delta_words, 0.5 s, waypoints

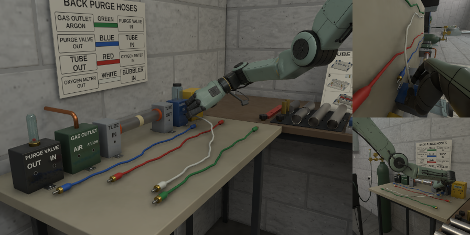R 47 303 1194, -66 63 42, -54 0 -84, 2, tips 22 41 129, 24 70 131, 8 54 76, -14 52 67. Base. Camera 1207, 0 25 97, 100 1 0

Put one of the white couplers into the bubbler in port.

R left 4 away 3 tipaway 0 close 2t500506498i501494497m500500500r500500500 B500500500
